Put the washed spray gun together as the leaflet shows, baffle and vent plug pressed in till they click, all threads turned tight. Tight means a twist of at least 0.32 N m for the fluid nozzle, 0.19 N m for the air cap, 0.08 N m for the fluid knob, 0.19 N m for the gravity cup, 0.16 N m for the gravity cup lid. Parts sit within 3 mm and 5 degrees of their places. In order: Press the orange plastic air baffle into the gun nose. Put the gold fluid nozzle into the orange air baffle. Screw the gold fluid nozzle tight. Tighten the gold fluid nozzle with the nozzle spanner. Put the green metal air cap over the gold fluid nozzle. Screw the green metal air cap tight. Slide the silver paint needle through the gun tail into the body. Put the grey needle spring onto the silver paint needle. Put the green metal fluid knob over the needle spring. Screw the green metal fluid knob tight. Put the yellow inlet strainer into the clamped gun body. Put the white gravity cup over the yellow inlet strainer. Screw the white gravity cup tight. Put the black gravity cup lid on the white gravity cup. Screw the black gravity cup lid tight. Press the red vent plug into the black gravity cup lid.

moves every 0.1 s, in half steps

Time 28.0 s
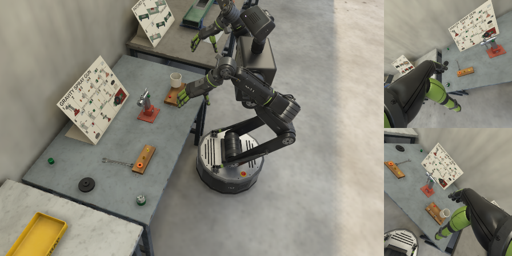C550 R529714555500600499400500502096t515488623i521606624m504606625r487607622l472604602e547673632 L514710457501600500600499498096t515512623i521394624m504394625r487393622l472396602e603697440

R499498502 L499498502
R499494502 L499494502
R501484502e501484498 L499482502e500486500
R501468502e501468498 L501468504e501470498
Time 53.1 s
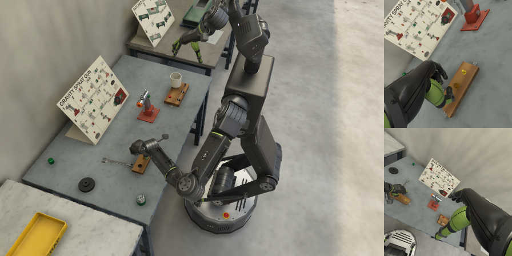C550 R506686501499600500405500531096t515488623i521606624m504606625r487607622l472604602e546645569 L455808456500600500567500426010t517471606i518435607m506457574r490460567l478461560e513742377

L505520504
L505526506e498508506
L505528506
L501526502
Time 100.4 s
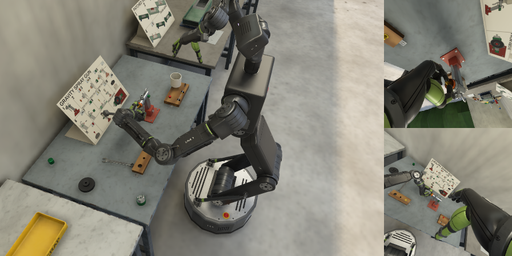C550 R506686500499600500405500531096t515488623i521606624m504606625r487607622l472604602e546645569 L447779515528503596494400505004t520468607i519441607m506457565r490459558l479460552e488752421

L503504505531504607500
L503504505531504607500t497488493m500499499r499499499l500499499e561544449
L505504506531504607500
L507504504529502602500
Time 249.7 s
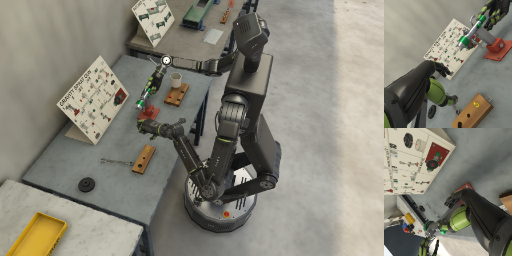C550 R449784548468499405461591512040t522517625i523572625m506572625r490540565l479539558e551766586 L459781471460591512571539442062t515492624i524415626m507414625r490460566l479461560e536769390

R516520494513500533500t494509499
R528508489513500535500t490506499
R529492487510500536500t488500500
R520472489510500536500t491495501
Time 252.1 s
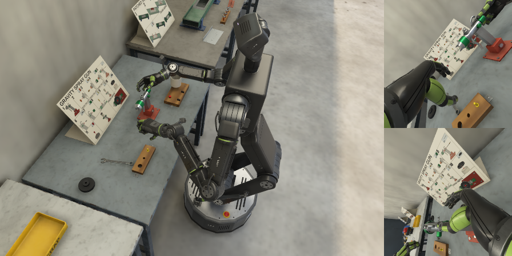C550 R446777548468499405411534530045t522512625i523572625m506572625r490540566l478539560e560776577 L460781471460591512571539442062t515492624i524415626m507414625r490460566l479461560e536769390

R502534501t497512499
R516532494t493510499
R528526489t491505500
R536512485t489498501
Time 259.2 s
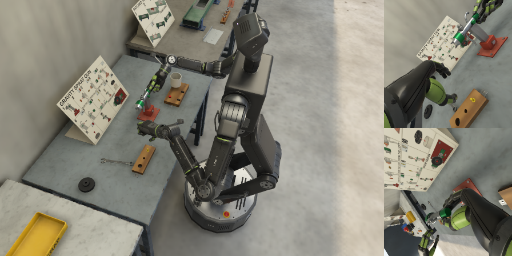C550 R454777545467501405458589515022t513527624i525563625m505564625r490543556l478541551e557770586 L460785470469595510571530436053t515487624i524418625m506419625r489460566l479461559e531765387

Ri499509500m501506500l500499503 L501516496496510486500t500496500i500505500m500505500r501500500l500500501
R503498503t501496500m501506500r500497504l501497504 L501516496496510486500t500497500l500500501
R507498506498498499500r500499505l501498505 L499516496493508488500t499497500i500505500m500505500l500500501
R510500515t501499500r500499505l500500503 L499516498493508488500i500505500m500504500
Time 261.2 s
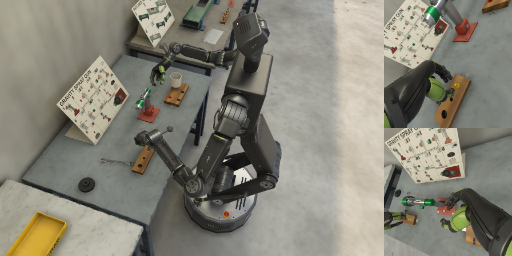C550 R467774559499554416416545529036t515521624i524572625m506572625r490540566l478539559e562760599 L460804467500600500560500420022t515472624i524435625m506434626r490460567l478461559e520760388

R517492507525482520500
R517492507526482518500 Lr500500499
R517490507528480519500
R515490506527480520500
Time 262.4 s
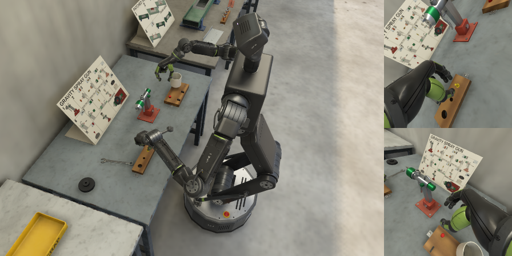C550 R476772565494593463400493499036t515521624i524572625m506572625r490540566l478539559e572753608 L460804467500600500560500420022t515472624i524435625m506435626r490460566l478461559e520760388

R517494507526480518500
R517494507525480520500
R519494507528480519500
R519494506528480519500
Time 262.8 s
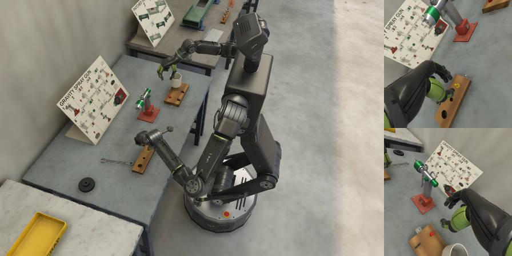C550 R479771567485597482403482482036t515521624i524572625m506572625r490540566l478539559e577750610 L460804467500600500560500420022t515472624i524435625m506435626r490460566l478461559e520760388

R519494506525480520500
R519496506525480520500
R519496507526482518500
R519496507526482518500
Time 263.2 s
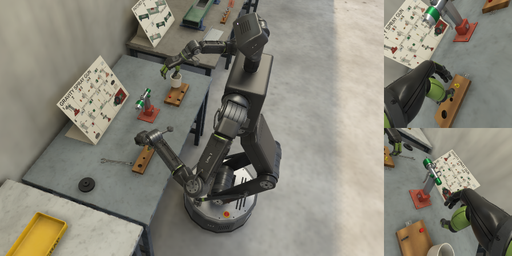C550 R482770569473596498410474464036t515521624i524572625m506572625r490540566l478539559e583747613 L460804467500600500560500420022t515472624i524435625m506435626r490460566l478461559e520760388

R519496506526480518500
R517496505524482517500
R515498504521484514500
R511498505516488511500
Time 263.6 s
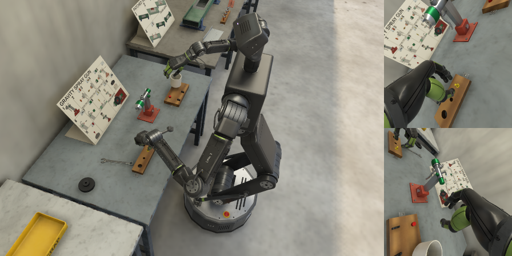C550 R485770571461592510419472449036t515521624i524572625m506572625r490540566l478539559e589742615 L460804467500600500560500420022t515472624i524435625m506435626r490460566l478461559e520760388

R508498502508494507500
R504498501503498503500
hold
hold
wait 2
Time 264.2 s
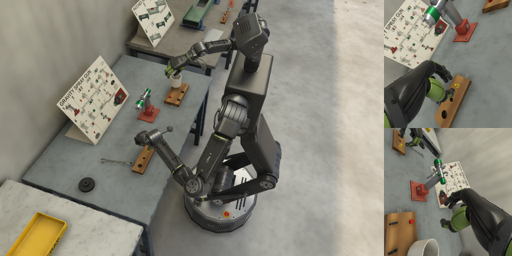C550 R486770572457589514422472444036t515521624i524572625m506572625r490540566l478539559e591741616 L460804467500600500560500420022t515472624i524435625m506435626r490460566l478461559e520760388

hold
L501498496
hold
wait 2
L504504501
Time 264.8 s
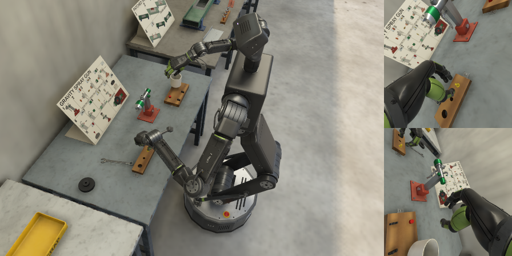C550 R486770572457589514422472444036t515521624i524572625m506572625r490540566l478539559e591741616 L460804467500600500560500420022t515472624i524435625m506435626r490460566l478461559e520760388

L503510503
L505516504
L507520504
L506524502
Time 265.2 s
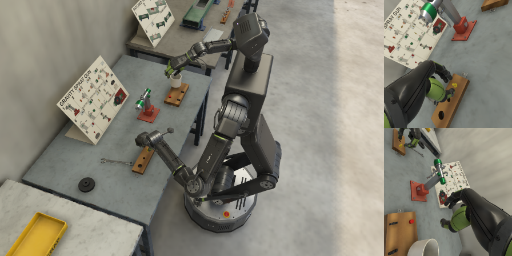C550 R486770572457589514422472444036t515521624i524572625m506572625r490540566l478539559e591741616 L460807468500600500560500420022t515472624i524435625m506435626r490460566l478461559e521762389

L502524501
L502518501
L502510501
L502506499
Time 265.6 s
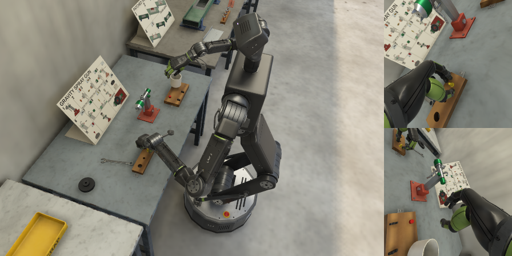C550 R486770572457589514422472444036t515521624i524572625m506572625r490540566l478539559e591741616 L461812468500600500560500420022t515472624i524435625m506435626r490460566l478461559e522763390

hold
hold
hold
Lt500496500i500504500m500506499
hold
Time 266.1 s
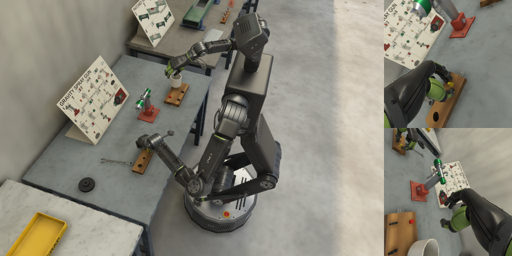C550 R486770572457589514422472444036t515521624i524572625m506572625r490540566l478539559e591741616 L461813468500600500560500420018t515470624i524437625m506438625r490460566l478461559e522763390

Lt500496500i500504500m500505500
Lt500496500i500504500m500504500
Li500504500m500504500
Lt500496500i500505500m500505500
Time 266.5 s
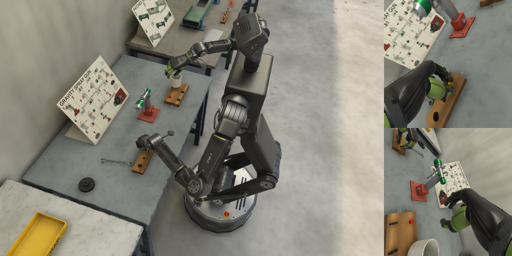C550 R486770572457589514422472444036t515521624i524572625m506572625r490540566l478539559e591741616 L461813468500600500560500420008t515466624i524442625m506443625r490460566l478461559e522763390

Lt500496500i500505500m500504500
Lt500496500i500505500m500505500
Lt500496500i500505500m500504500
Lt500499500i500501500m500500499
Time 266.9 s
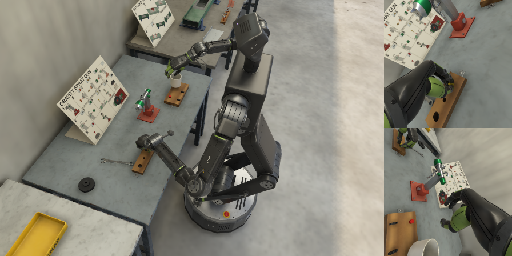C550 R486770572457589514422472444036t515521624i524572625m506572625r490540566l478539559e591741616 L461813468500600500560500420000t515463625i524446626m506448626r490460566l478461559e522763390

Lt500495498i499502498m500501498r500500499
Lt500493497i499503498m500502498r500500497l501500497
Li499504499
Li499504499m499503499r500500497
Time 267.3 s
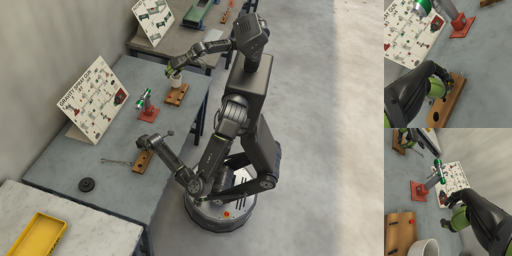C550 R486770572457589514422472444036t515521624i524572625m506572625r490540566l478539559e591741616 L461813468500600500560500420000t515461623i524446625m507447624r490460563l479461557e522763390

Lr500500497l501499498
Ll500499498
Lr500500497l500500498
L500494500t501495499l500499498
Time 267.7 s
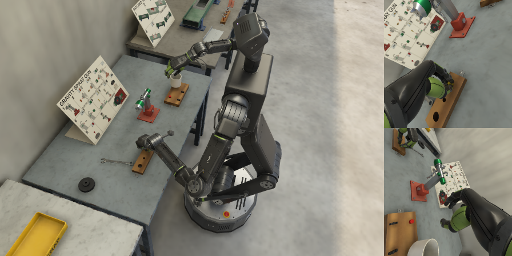C550 R486770572457589514422472444036t515521624i524572625m506572625r490540566l478539559e591741616 L461813468500600500560500420000t515460623i524447625m506449624r490460560l479460554e522763390

L502490501
L502482501t501496499r499499499l500499499
L502472501t501497499i500502499m500501500r499498500
L500458506
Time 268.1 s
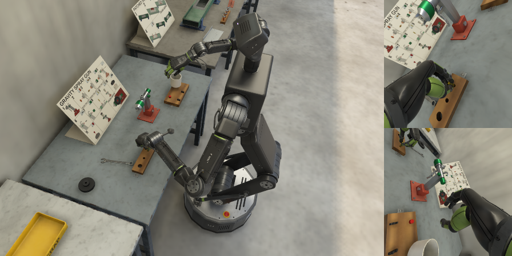C550 R486770572457589514422472444036t515521624i524572625m506572625r490540566l478539559e591741616 L461808469500600500560500420000t515461624i524446625m506449624r490459559l479459553e521762390

L497446516l500500501
L495434530i499503499
L494426542
L491420552
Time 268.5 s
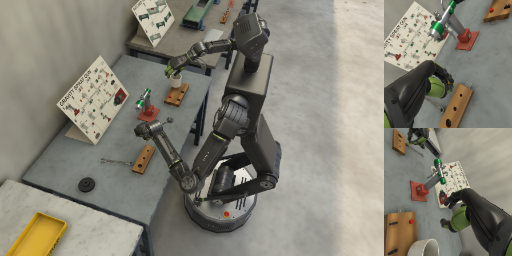C550 R486770572457589514422472444036t515521624i524572625m506572625r490540566l478539559e591741616 L459794476500600500560500420000t515460624i524446625m506449624r490458559l478459554e515761393

L488416555
L488414555
L490412555
L490416557
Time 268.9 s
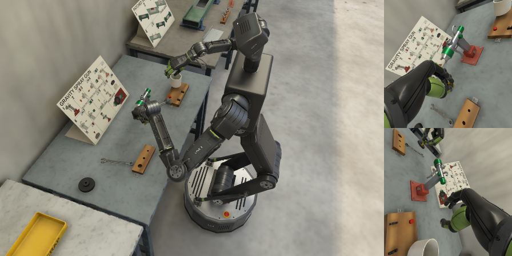C550 R486770572457589514422472444036t515521624i524572625m506572625r490540566l478539559e591741616 L456775489500600500560500420000t515460624i524446625m506449624r490458559l478459554e502760406

L488422561
L487426567
L485432573
L483442579
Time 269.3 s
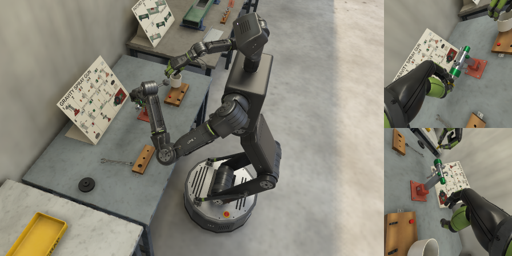C550 R486770572457589514422472444036t515521624i524572625m506572625r490540566l478539559e591741616 L453761504500600500560500420000t515460624i524446625m506449624r490458559l478459554e490754422

L482448582
L484458577
L487470567
L490488547
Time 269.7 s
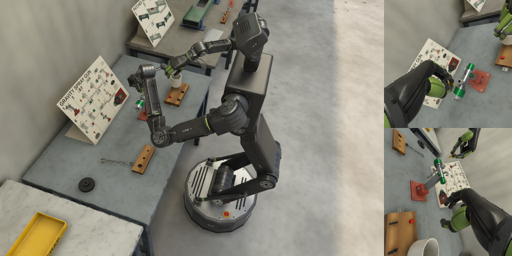C550 R486770572457589514422472444036t515521624i524572625m506572625r490540566l478539559e591741616 L450753520500600499560500420000t515460624i524446625m506449624r490458559l478459554e483747439

L494504527
L499512512502500501500
L501512502
R501496496 L501508498
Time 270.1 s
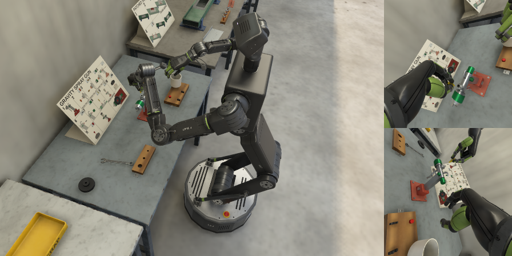C550 R486770572457589514422472444036t515521624i524572625m506572625r490540566l478539559e591741616 L449756523500600500560500420000t515460624i524446625m506449624r490458559l478459554e483747443

L501504496
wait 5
L501498496
hold
hold
hold
hold
L501500496
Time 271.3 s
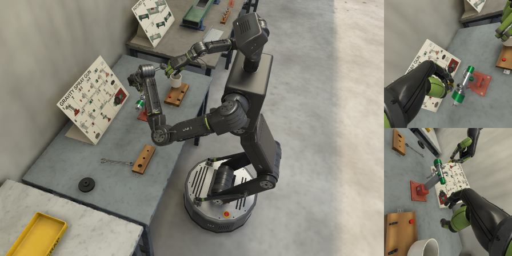C550 R486770572457589514422472444036t515521624i524572625m506572625r490540566l478539559e591741616 L449756523500600500560500420000t515460624i524446625m506449624r490458559l478459554e484748442

L502504499501500498500
L502506499
L502508499502500499500
L502508499502500499500
